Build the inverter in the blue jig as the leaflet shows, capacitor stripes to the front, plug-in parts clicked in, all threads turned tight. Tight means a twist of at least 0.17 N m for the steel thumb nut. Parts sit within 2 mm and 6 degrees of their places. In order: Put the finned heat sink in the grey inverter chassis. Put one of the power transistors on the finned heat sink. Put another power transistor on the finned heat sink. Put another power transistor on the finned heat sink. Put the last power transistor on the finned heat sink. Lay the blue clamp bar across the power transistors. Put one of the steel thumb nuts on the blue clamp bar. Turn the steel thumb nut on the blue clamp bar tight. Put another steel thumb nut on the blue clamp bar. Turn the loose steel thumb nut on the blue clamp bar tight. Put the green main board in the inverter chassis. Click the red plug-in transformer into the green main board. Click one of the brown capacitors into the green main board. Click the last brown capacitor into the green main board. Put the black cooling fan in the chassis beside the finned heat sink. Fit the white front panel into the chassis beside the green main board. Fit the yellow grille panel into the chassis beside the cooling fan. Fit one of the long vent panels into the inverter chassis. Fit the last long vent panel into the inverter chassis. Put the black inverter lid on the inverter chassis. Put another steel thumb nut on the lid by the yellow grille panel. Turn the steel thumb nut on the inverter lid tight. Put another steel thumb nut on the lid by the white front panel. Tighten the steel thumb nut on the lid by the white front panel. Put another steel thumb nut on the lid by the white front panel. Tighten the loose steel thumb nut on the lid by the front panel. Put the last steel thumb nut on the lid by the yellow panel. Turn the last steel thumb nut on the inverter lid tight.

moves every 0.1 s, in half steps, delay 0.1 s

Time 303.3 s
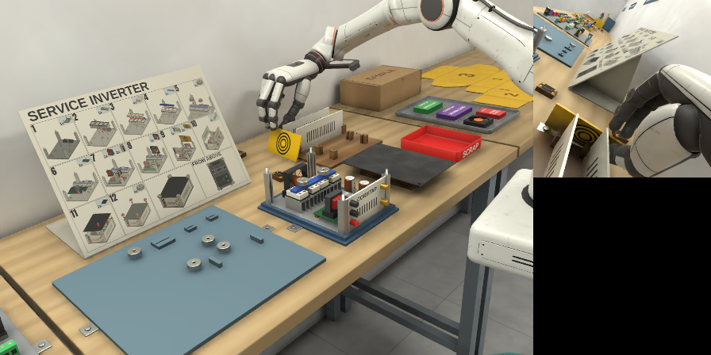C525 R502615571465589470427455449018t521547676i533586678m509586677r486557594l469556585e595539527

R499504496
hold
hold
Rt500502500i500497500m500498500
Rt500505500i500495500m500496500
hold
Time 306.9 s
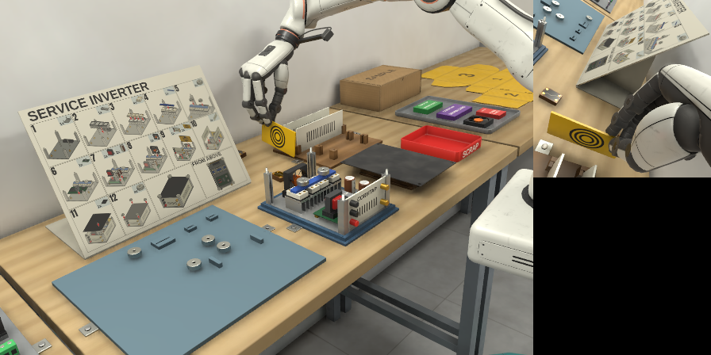C525 R496607563496599488418490443000t521557676i534574678m509576677r486561580l469560572e588528515

R491528498495504489500
R493524498496502493500
R498516499
R499508498
R501504498
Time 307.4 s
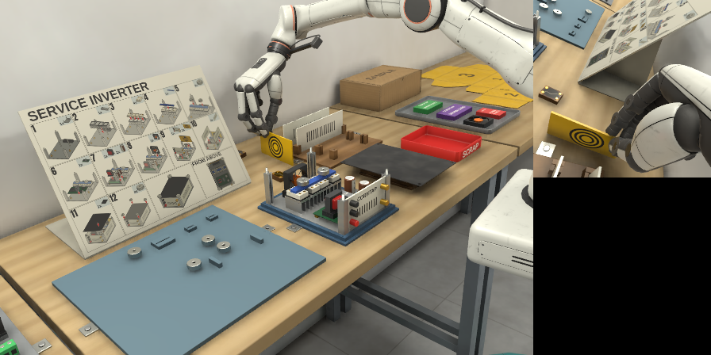C525 R494614562503599484416494445000t521557676i534574678m509576677r486561580l469560572e584537518

hold
R502500499
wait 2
Rt502512496i498494497m499495497
Rt499500500i500499500m500499500
Rt500499500i500501500m500501500
Rt500498500i500501500m500501500
R501500498499500498500t500499500i500502500m500502500
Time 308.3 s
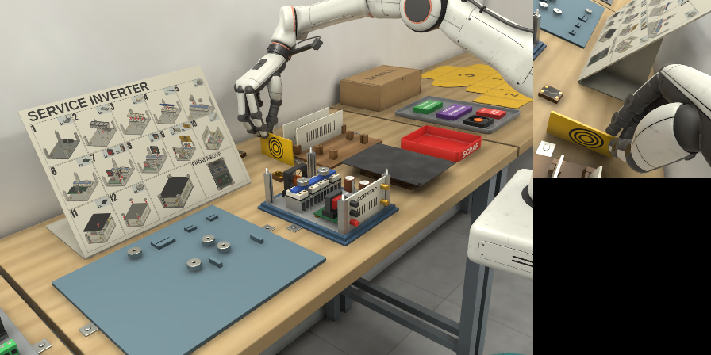C525 R494614562503599484416493445000t521555676i534575679m509577678r486561580l469560572e584537518

Rt500498500i500503500m500503500
Rt501494500i500508500m500505500r500497504l501498504
Rt501495500r500496505l500498504
Rt501497500r500497509l501497508
Rr500499505l500499505
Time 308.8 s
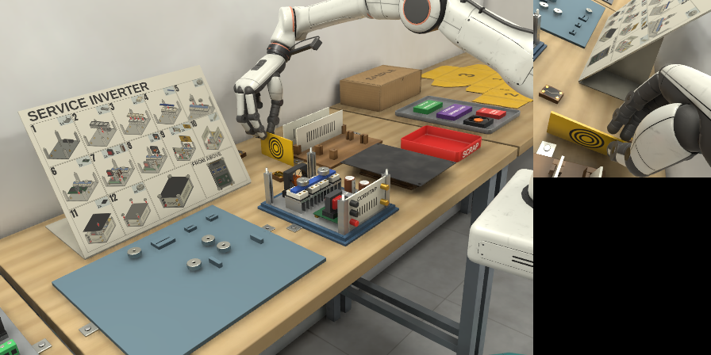C525 R494615562504599484416494445011t521550676i534582678m509582677r486558583l469558575e583538518

R504498499503498503500r500500504l500500505
R504500499504496507500r500500503l500500502
R505500496505494511500l501500502
R505504496508492514500r500500503l501500502
R503502497508492514500r500500503l501500502
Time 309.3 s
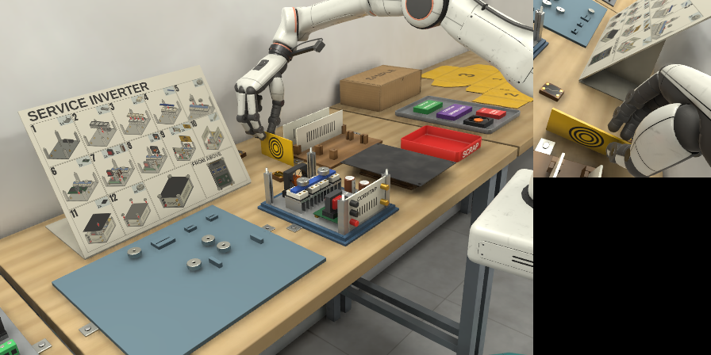C525 R494615562499599486418492443013t522549676i534584678m509583678r486557590l469557582e585535517

R503500497507494510500r500500503
R504500499504496507500l500499501
Rl500499501
R502498499
hold
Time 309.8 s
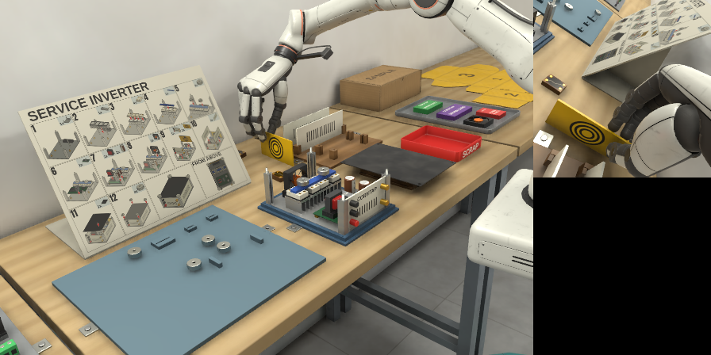C525 R494616562491599491422488438013t522549676i534584678m509583678r486557594l469556584e587530515

hold
Rt500504501i499494500m500496501
hold
Rt500504500i500493499m500495500
Rt500506499i500493499m500494499
